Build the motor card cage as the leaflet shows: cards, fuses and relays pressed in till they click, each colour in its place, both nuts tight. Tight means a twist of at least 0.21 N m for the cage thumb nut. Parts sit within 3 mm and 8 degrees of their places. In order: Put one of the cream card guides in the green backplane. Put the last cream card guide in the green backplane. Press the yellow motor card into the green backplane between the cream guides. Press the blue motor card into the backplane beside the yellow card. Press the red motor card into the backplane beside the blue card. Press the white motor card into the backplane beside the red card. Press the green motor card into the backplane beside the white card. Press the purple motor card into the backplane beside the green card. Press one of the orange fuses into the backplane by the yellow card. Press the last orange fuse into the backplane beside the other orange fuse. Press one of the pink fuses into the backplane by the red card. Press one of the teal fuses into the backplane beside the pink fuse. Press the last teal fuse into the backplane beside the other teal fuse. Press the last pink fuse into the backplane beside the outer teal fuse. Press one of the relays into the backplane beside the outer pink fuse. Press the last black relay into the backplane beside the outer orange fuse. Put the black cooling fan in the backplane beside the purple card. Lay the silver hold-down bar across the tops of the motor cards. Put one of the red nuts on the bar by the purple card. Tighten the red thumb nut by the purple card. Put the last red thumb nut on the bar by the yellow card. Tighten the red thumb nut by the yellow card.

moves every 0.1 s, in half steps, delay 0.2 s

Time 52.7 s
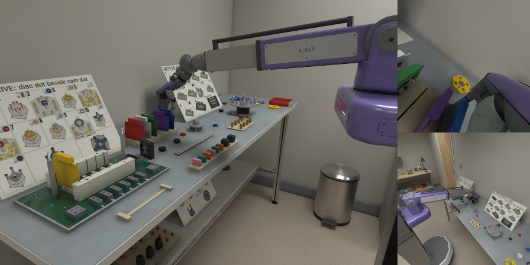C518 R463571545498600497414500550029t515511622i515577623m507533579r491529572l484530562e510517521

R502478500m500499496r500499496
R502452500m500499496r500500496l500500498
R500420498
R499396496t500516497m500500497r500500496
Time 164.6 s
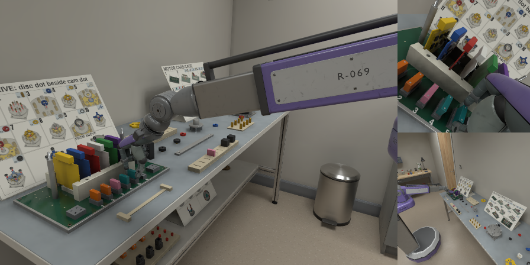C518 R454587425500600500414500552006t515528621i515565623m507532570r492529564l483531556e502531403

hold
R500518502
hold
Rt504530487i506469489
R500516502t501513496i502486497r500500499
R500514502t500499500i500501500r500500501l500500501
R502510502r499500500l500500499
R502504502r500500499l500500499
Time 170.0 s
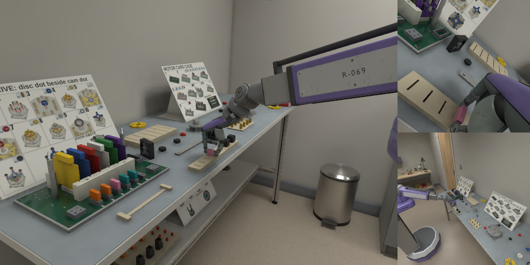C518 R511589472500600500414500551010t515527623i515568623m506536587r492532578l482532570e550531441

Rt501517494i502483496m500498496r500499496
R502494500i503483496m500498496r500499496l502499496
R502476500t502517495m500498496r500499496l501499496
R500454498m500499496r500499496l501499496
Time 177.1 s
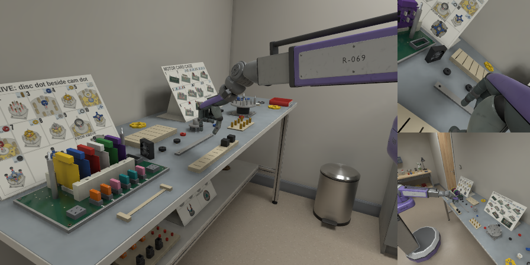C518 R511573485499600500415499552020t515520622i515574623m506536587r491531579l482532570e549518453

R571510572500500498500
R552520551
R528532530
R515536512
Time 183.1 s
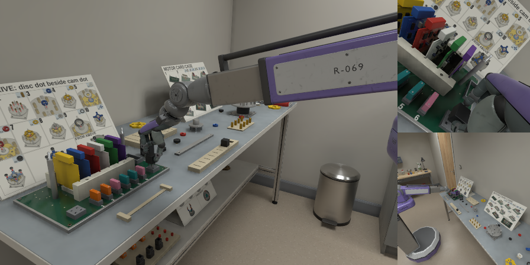C518 R465583444500600500414500551004t515529622i515565623m507532570r492528564l483531557e510526419

R504498501
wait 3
R502498500500498500500
R504500501500498502500
R504502499
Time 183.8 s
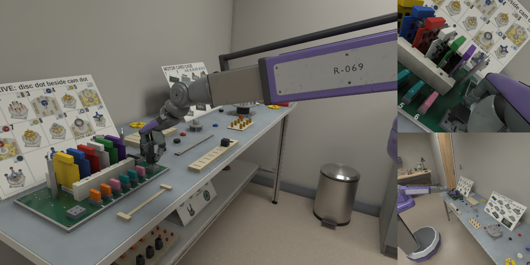C518 R465583444500600500414500551004t515529622i515565623m507532570r492528564l483531557e511526419

R502504498
R502508500
R502510500
R502508500
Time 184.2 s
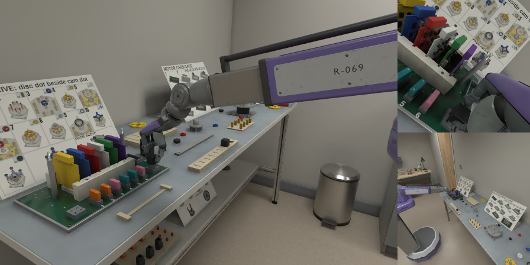C518 R465584444499600500414499550004t515529622i515565623m507532570r492528564l483531557e512527419

R502508500t501518494i503483496r500501498l501500500
hold
hold
hold
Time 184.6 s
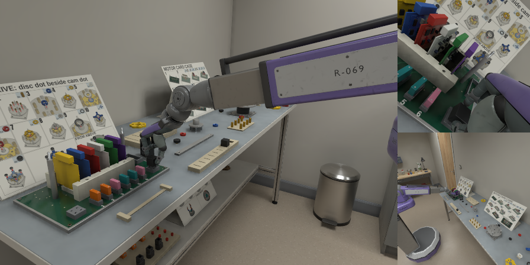C518 R465585444499600500414499550004t515530621i516565623m507532570r492528564l483531556e512528419

R500502500498498500500t501523491i503477493m500500501r499500499l500500501
Rt503533485i505466487
R502504500500500500500t504534484i506466486
R502508500t504535484i506465486
R502512500m500500499
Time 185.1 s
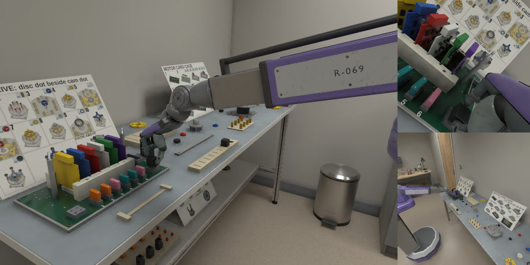C518 R465585444499600499413499550004t515530621i515564623m507532570r492529564l483531556e512529419

R500516500
R500520500
R500522500
R500522500
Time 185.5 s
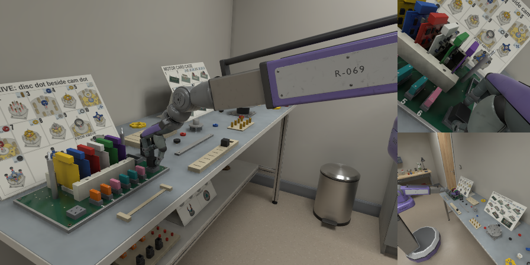C518 R465586444499600500414499550003t515530622i516565623m507532570r492529564l483531556e511530419

R500520500
hold
hold
R500518502t502522492i503478494
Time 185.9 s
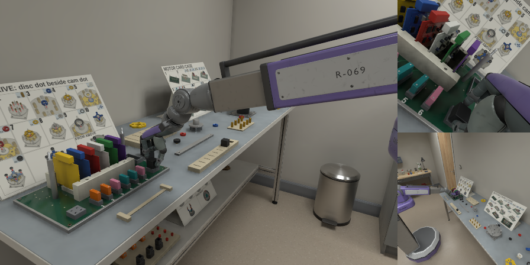C518 R465587444498600500414499550003t515530622i516565623m507532570r492529564l483531556e511530419

R500514502t500504499i500496499r500500499
R500512500t500499500i500501500r500500501l500500501
R500508500r500500499l500500499
R500500502i500501500r500500499l500500499
R502490500t500500499r500500499l501500500
R502474500t500497499i500504500l500500501
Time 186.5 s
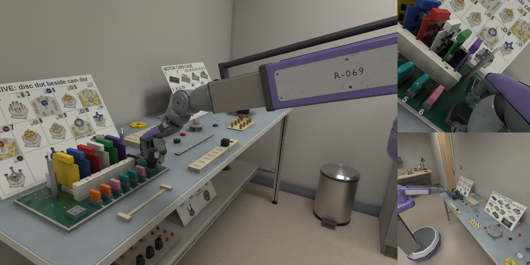C518 R465588444499600500413499550007t515528622i516567623m507532570r492528564l482531556e511531419

R502458500t500493499i500507500m500500503r500500504l500501504
R507442505t500492500m500502511r499501509l500500505
R517434512t500495501i499504500m500502508l500501507
R531446526t500499501m500501505r499502508l500501510
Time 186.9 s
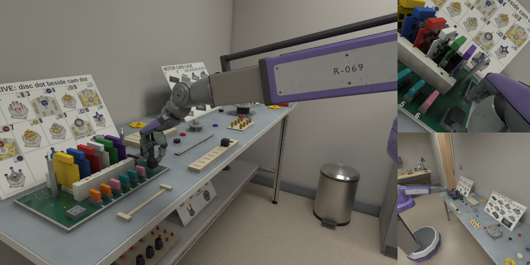C518 R466581444499600500413499550014t515523621i516572623m507532572r492528566l482531558e512527419

R547468542m499501506r500502506l500501509
R565488559r500501503l500500505
R582498571m500501505r500501502l500501502
R589500576500500498500m500501503l500501502
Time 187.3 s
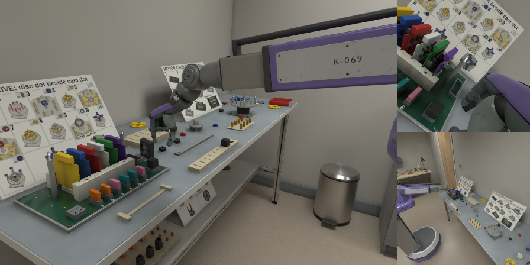C518 R476572453499600500413499550019t515520622i515575623m506534583r491531577l482532569e521517426

R593502578m500501502
R592502580m500501502
R592502580m500502502
R591502580502502498500
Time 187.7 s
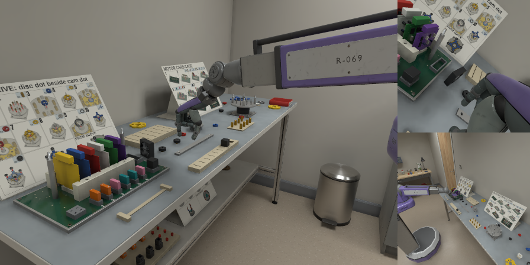C518 R495572470499600499413500550019t515521622i515575623m506535586r491532578l482532570e537517440

R591502578
R587502576
R580504569
R564514555
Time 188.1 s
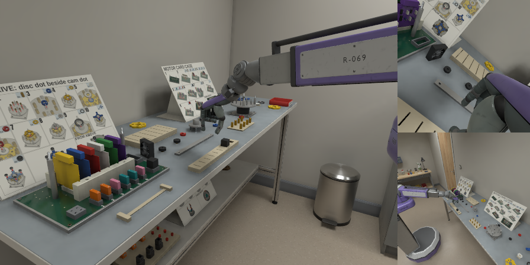C518 R515573487499600500414499551020t515521622i515575623m506537587r491532578l482532570e553518455

R547524540
R525532521
R511534509
R502522502
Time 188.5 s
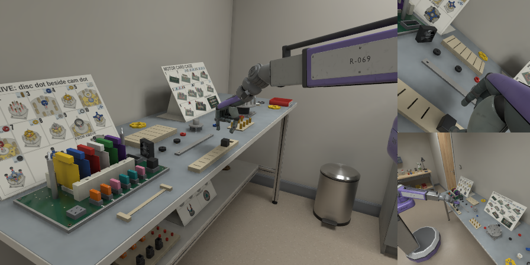C518 R525577496499600500414500551020t515521622i515575623m506537587r491532578l482532570e560521462

R500506498
hold
hold
hold
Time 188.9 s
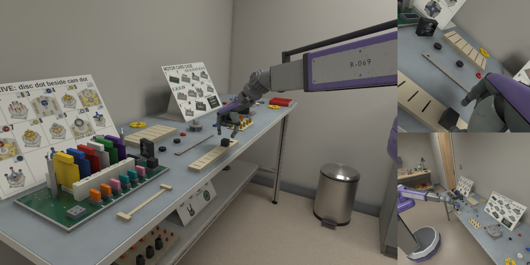C518 R526581497500600500414500551020t515521622i515575623m506537587r491532578l482532570e561525463

hold
hold
hold
R498500498
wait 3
R501512496
R501526494498500500500
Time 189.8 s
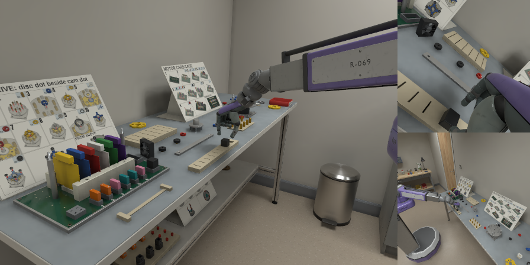C518 R526581497500600500414500551020t515521622i515575623m506537587r491532578l482532570e561525463

R501528494
R501526496
R500514498
hold
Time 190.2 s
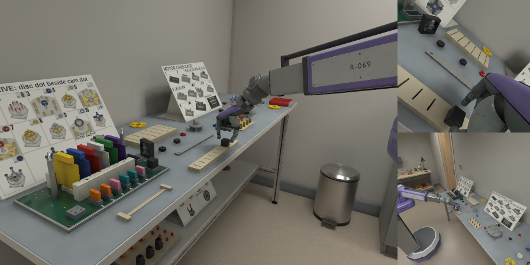C518 R526585496500600499414500551020t515521622i515575623m506537587r491532578l482532570e561529463

hold
R502502500t500502500
R502504500t500505500i500496500
R500504498t500505500
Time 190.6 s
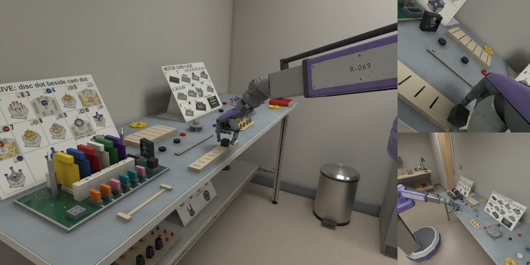C518 R526587496500600499414500551020t515521622i515575623m506537587r491532578l482532570e561530463

Rt500505500i500496500
Rt500504500i500496500
R500498500t500504500
Rt500504500i500496500
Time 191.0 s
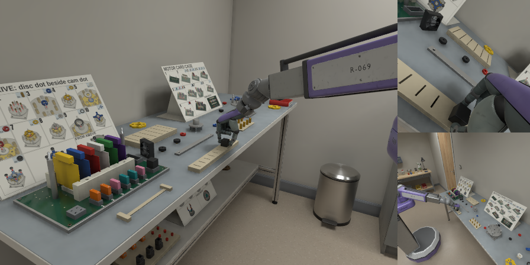C518 R526588496500600499414500551011t515527622i515570623m506537587r491532578l482532570e561531463

Rt500504500i501496500
Rt500501500i500499500
Rt500507498i501493499m500499498r500499498l501500500
Rt501514495i502486497m500498496r500499496l501499496
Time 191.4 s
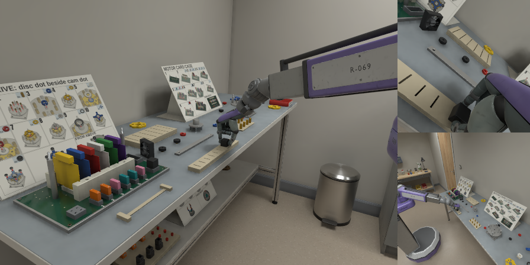C518 R526588496500600499414500551008t515529622i515568623m506537587r491532578l482532570e561531463

Rt502518493i503481496m500498496
Rm500498496r500499496l501499496
R500494500t502517494m500498496r500499496l501500496
R500476498m500498496r500499496
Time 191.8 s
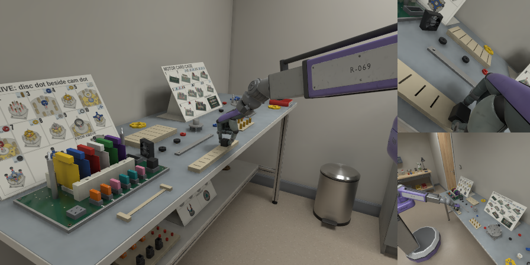C518 R526588496500600499414500551005t515530622i516565623m507534583r491530575l483531566e561531463

R499456496m500499496r500499496l501500496
R490444487m500499496r500499496l501500496
R478440471m500499496r500499496l501500496
R458454448t503519493m500499496r500499496l500500497
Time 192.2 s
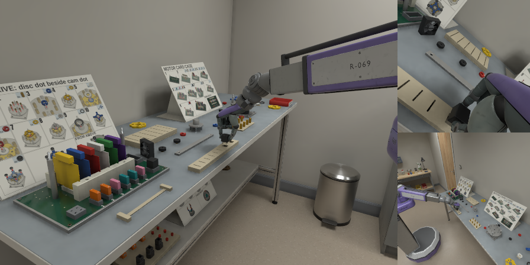C518 R525582495500600499414500551004t515529622i516564623m507533578r492529571l483531561e561527463

R439474428m500499496r500500496l500500498
R426486414m500500497r500500496
R419492405
R418496403i501485496m500501498r500500497
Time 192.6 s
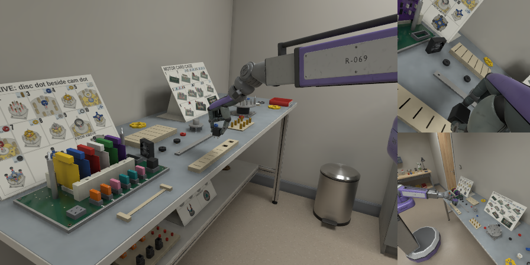C518 R515574483500600500414500551004t516529622i516564623m507532573r492529567l483531557e554519453

R416496402
R418494403
R418494403
R418494403
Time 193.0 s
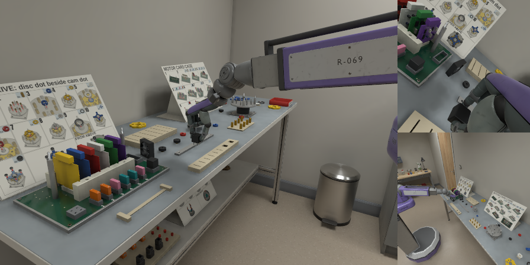C518 R496573462501600500414501551004t516529622i515564623m507532571r492528565l483531556e540518435

R417494405
R418496403
R418496403
R418494403
